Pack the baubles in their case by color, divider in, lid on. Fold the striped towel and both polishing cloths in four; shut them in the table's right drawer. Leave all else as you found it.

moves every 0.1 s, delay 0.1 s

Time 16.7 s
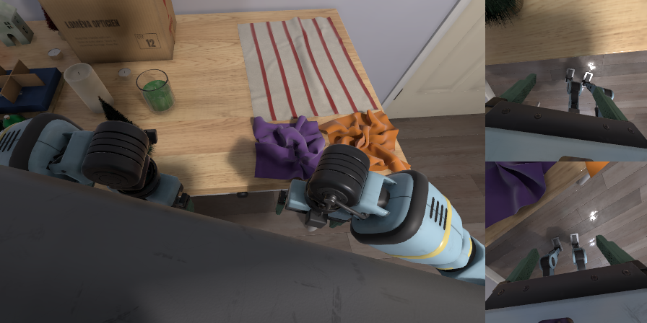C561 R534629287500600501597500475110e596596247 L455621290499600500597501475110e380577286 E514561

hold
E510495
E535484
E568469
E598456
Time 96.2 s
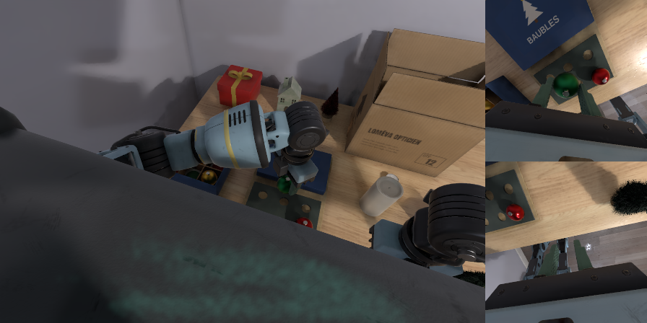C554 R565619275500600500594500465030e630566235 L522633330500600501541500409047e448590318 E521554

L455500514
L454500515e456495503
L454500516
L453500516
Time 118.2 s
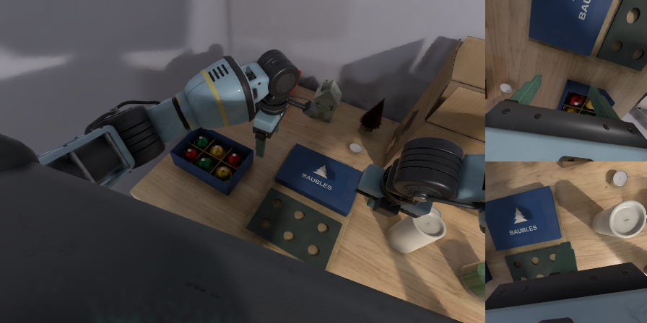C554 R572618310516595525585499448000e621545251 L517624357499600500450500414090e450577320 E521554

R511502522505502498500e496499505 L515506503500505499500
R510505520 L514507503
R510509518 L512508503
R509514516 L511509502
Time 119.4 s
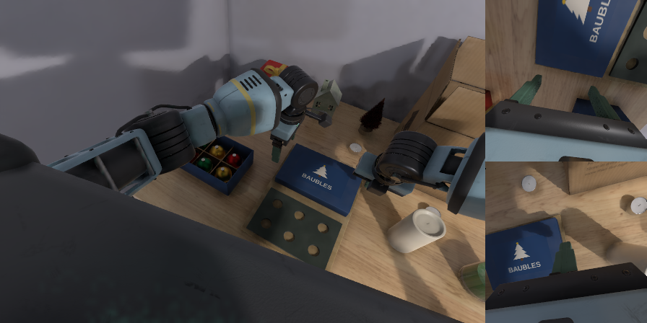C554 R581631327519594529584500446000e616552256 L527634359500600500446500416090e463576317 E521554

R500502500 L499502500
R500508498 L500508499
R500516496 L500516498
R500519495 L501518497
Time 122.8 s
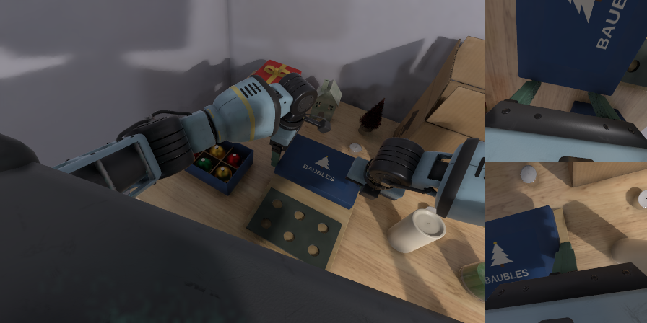C554 R576632326519594529585499447000e614553258 L525635357499600501447500415090e459578317 E521554

R477487505 L484488501
R476491505 L483492501e480498506
R475494505 L482495501
R473495506 L480495502
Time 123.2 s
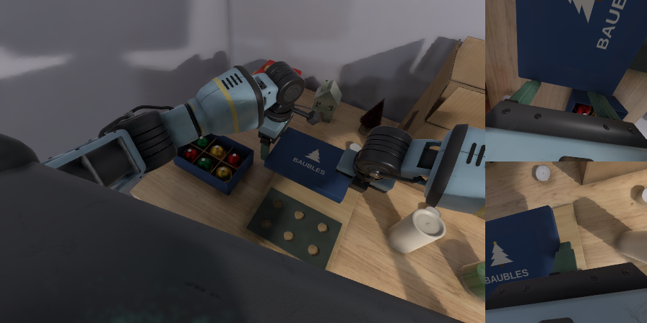C554 R568628328519594529585499447000e609552263 L517631359499600501447500415090e450578320 E521554

R471496506 L478496503
R469497507501500501500 L476498503
R468497507 L475498504
R465497507 L472499504
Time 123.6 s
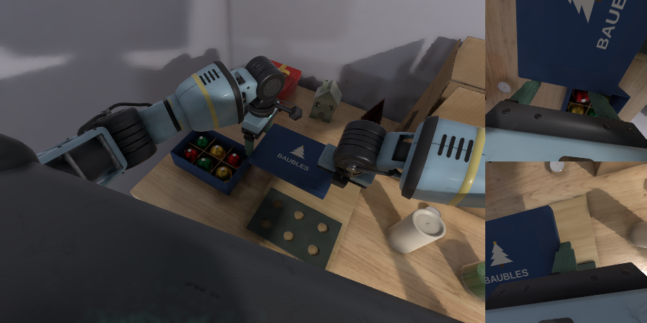C554 R557627330519594528584499446000e602552269 L506630361499600501447500415090e440579321 E521554

R465498507 L473499504
R477499505 L484499502
hold
R496499501 L503499498
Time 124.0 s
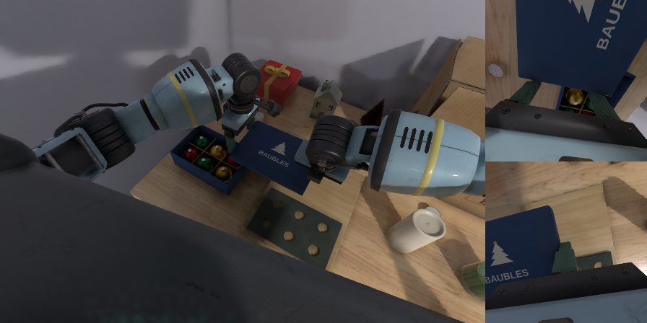C554 R547626332519594528584499446000e596553273 L496629363500600501447500415090e433579320 E521555

hold
hold
R484499504 L491500501
R472499506 L479500503
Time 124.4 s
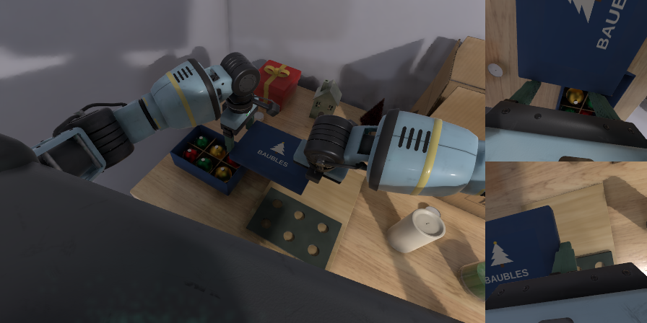C554 R546626332519594528584499446000e594553274 L495629363499600501447500415090e431579321 E521555

R466498507 L474500504
R467498507 L474500504
R469499507 L476500503
R470499506501500501500 L477500503
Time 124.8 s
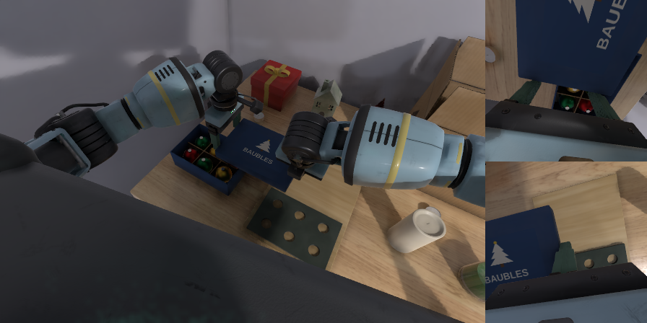C554 R534626335519594528584499446000e584555278 L483629366499600501446500416090e421578319 E521554

R471498506 L478499503
R471499506 L479500503
R472499505 L480500503
R473499505 L481500503
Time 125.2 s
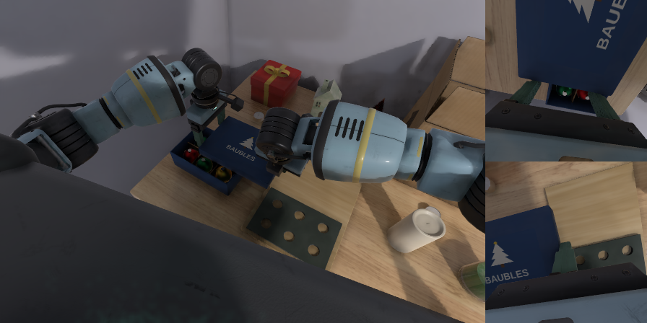C554 R523626337519594528584499446000e574556281 L472629368499600501446500416090e414577318 E521554

R474499505 L482500503
R474500504 L482501502499500499500
R475500504 L482501502
R476500505 L483502502
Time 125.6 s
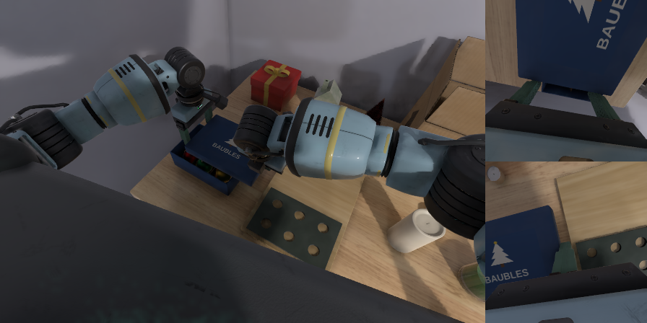C554 R513627339519594528584499446000e564557283 L463629370500600500446500416090e408576316 E521554

R477501505 L484502502
R479501504 L486502501500500500500
R485500502 L493501500
hold
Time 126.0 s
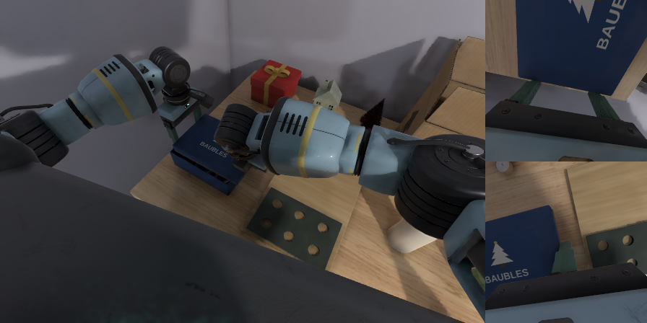C554 R506627340519594528584499446000e557557283 L455630371499600501446500416090e404576315 E521554

hold
L504500498
hold
L503500498
R492500502501500501500 L500501499
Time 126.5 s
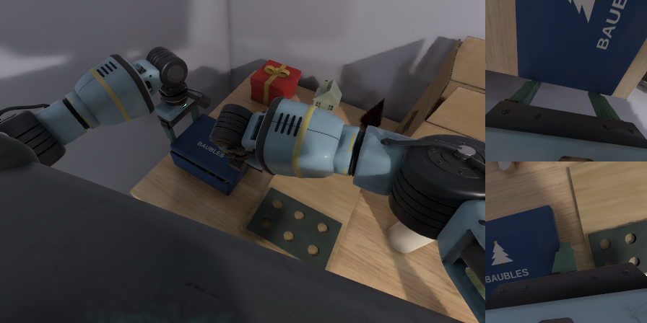C554 R505627340519594528584499446000e557557283 L455630372499600501446500416090e403575315 E521554

R488501502 L496502500
R486502502 L494503500
R487502502 L495503500499500499500
R490502501501500501500 L498503500
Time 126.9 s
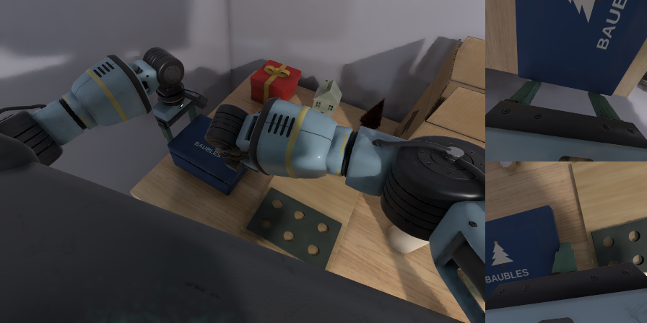C554 R502628341519594528584499445000e553558283 L452631372499600501445500416090e402575314 E521554

R492502501 L500503500
R494502501 L501503499500500500500
R496503501 L503503498
R497503501 L504504498
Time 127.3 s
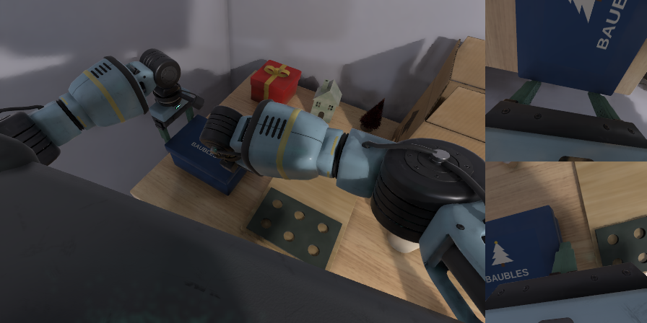C554 R500629341519594528583500445000e551559283 L450632373499600501445500417090e401575314 E521554

R497503501 L504504498
R497503501 L504504498
R496503501 L504504498
R496503501 L503505498
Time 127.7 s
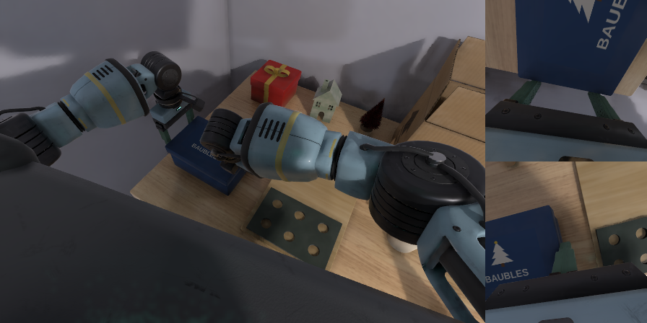C554 R501631341519594528583500445000e551560283 L450634373499600501445500417090e402576314 E521554

R496503501 L504504498
L504502498
L504501498
hold
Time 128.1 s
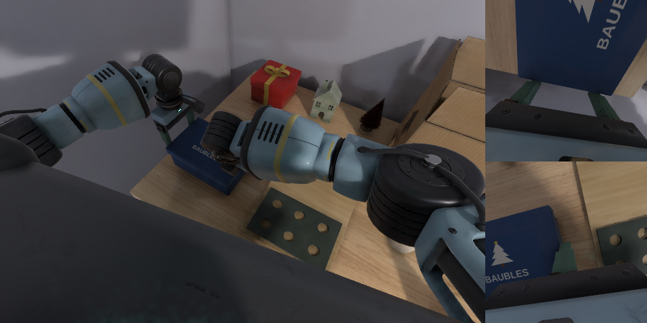C554 R501632341519594528583499445000e550560283 L450635373499600501445500416090e402576313 E521554

hold
R496502500 L504503498
R496505500 L504505498
R496506501 L504506498
R496505501e497507498 L503506498
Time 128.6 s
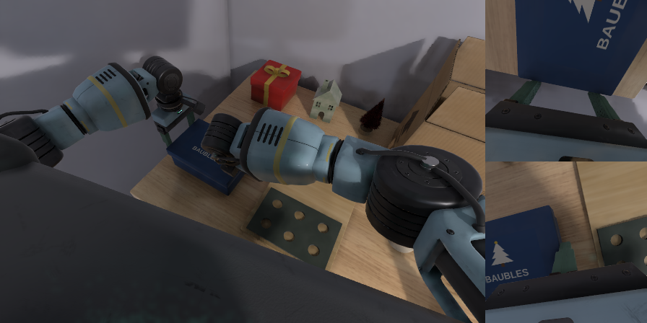C554 R501634341519594528583500445000e550561282 L450637373499600501445500417090e402577313 E521554

R496504500e498509497 L504506498
R497503500e498509497 L504505498
R496503500e497506498 L504504498
R496503501e497504499 L504504498
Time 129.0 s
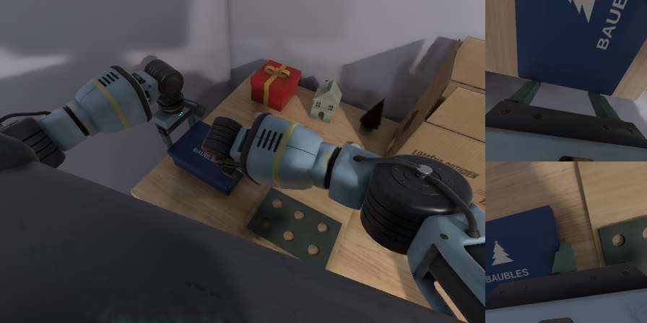C554 R501636341519594528583500445000e550565281 L450639373499600501445500417090e403578313 E521554

R496503501e498505499 L503504498
R496502501e498506499 L504503498
R496502500e498506498 L504503498
Re498506498 L504504498
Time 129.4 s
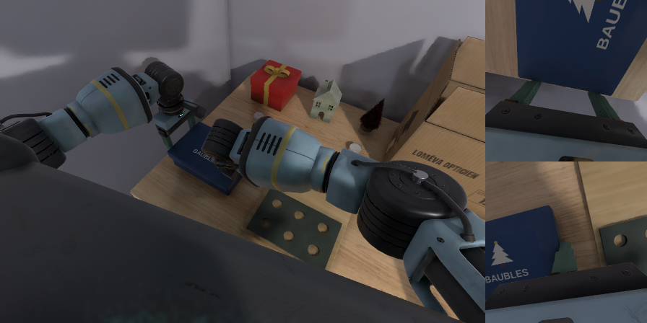C554 R500637341519594528583500445000e549567281 L450639373499600501445500417090e403578313 E521555

R497501500
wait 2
R497501501 L504503498
R497502501 L504504498
R497503501
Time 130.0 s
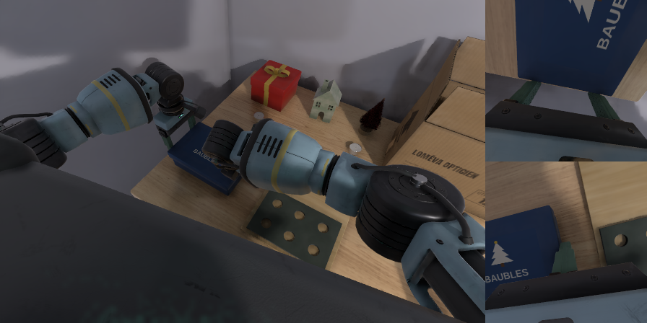C554 R501638341519594529583500445000e549568280 L450640373499600500445500417090e403578313 E521554

R497504501e497506498 L504505498
Re497507498
R497505501 L504505498
hold
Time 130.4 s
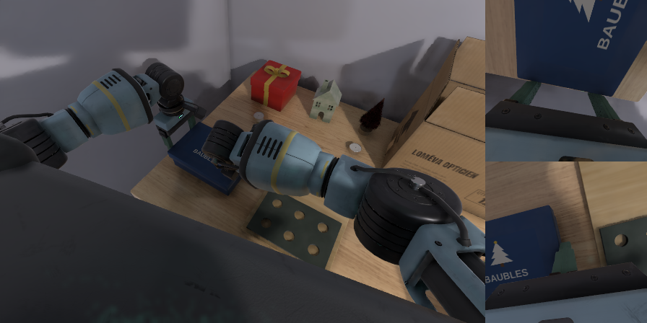C554 R500638341519594529583500445000e549569280 L450640373499600501445500417090e403578313 E521554

hold
hold
R498503500500500500500 L503503499
R500501499 L501502500
R501498498 L500500501
